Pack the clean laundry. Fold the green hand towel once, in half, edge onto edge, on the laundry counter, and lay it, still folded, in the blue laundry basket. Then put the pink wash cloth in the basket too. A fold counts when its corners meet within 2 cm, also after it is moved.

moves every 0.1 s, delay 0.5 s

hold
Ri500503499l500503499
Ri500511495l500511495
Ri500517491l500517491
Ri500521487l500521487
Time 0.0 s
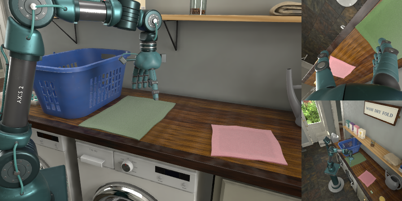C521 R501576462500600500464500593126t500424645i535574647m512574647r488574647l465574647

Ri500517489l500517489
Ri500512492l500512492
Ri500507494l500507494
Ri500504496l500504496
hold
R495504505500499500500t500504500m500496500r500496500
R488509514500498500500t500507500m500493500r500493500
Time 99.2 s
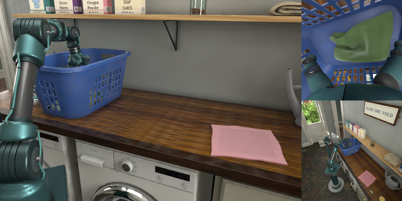C521 R410594566516599506440514421126t500399626i535601629m512602629r488602629l465602629

R495525504497490507500t500514509i500490507m500490507r500490507l500488508
R495522503498491506500t500513509i500489507m500490507r500490507l500489508
R496519503498493505500t500513506i500489506m500489506r500490506l500488505
R496514502498495504500t500507504i500494504m500489505l500495503
Rt500508503i500495503m500494503r500493503l500494502
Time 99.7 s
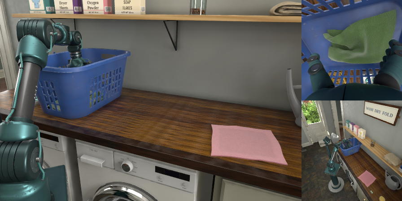C521 R408602567509600503447508416126t500406633i535591636m512592635r488592636l465590636

Ri500495502m500497502r500494502
Rt500501501i500498501m500498501r500499501
Rt500496498i500499500m500499500r500499500l500499500
Rt500499500i500498500m500498500r500499500
R500503500t500502501i500499500l500499500
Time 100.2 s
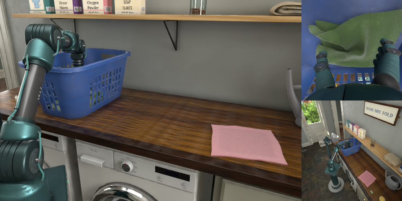C521 R405613569500600499460499409126t500423644i535577645m512574646r488576645l465574646

R500510501t500512504i500495501m500496501r500495501l500495501
R501516501t500503501i500499500m500500499r500499500l500501500
R501519501t500506502i500498500m500498500r500498500l500499500
R501519500t500498498i500501499m500502499r500502499l500502499
R500517501
R500513501m500502500r500502500
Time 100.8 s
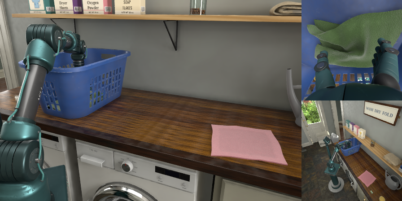C521 R405614569499600499460499409126t500424644i535572647m512571647r488572647l465571647

R500507500i500501500l500501500
hold
Rt500499500
Rt500499500
R500501500t500499500
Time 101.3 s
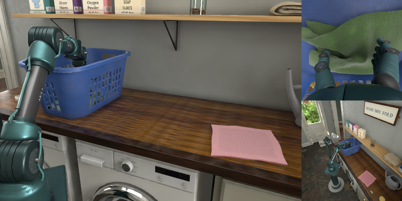C521 R405622569499600499460498409124t500429645i535570647m512571647r488571647l465570647

R500503500t500499500
R500504500
R500504500
R500504501t500497500i500503500m500503500r500502500l500503500
R501503502t500496499i500504499m500504499r500504499l500504499
R502503502t500497500i500503500m500502500r500502500l500503500
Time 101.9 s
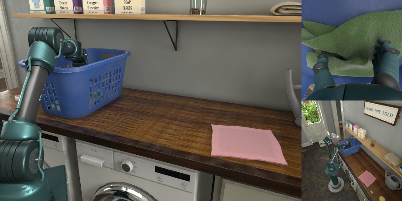C521 R405624569499600499460499409126t500426644i535572647m512572647r488572647l465572647

R502504503t500495498i500505498m500505498r500505498l500505498
R502504503t500498499i500503499m500503499r500503499l500503499
R501504503t500495496i500506496m500505496r500506496l500506496
R501504503t500500499i500501499m500501499r500501499l500502499
R502504503t500496496i500504497m500503497r500503497l500504497
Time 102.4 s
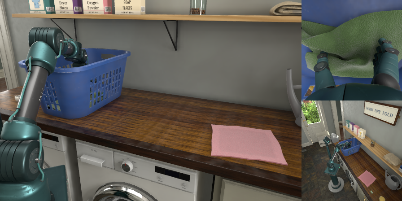C521 R405625570499600499460499409126t500422644i535574646m512575646r488575646l465574646

R502503503t500498498i500501499m500500499r500500499l500501499
R502504503t500494496i500504497m500503497r500503497l500504497
R502504503t500493496i500504497m500504497r500504497l500505496
R502504503t500490493i500508494m500508494r500508494l500509493
R502504503t500490493i500507495m500507496l500509494
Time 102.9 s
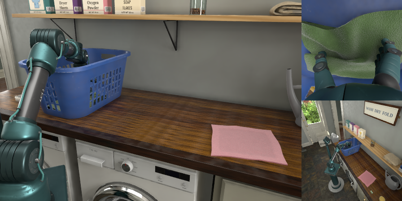C521 R406626571499600499460499409126t500419642i535580643m512580643r488580643l465580644

R502504503t500487490i500507494m500507495r500507495l500512491
R501503503500500500500t500489491i500504497m500504497l500506495
R501503503t500488489i500506497m500506496r500506497l500505497
R501503503t500490491m500505497r500505497
R502503503t500489490i500507497m500508496r500508496l500507496
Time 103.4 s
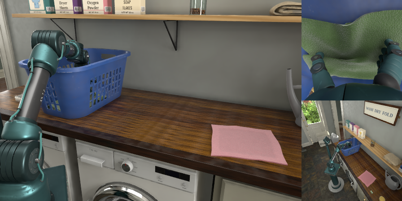C521 R407627573499600499460499409126t500413637i535587638m512586638r488586639l465586638

R502503503t500495496i500504497r500507496
R502503502i500507495m500510494r500510494l500507496
R501503502t500500499i500506495m500505497r500505497l500507496
Rt500501500i500506495m500502498r500501499l500506496
Ri500501499l500502499
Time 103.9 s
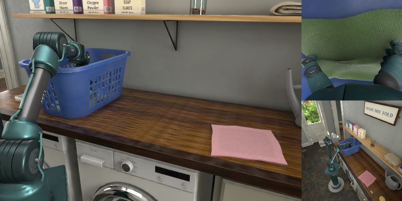C521 R408628574499600499460499408126t500397624i535596633m512595633r488595633l465595633

Rm500499500l500499500
Rt500499500
R500497500
R500488500t500499500
R501479499
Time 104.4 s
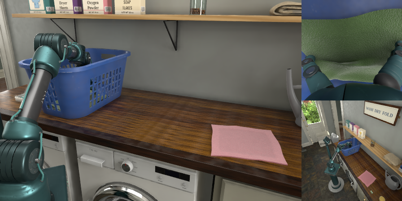C521 R408629575499600499460499409126t500398624i535603628m512603628r488603628l465604628

R501473497
R501470494500500499500
R502467490
R503466486500501498500
R503465484499501498500
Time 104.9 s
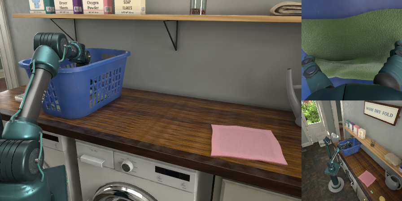C521 R408626575499600499460499408126t500396624i535602629m512601629r488602629l465601629

R502469485499501498500
R502476488
R501485492
R501493497
hold
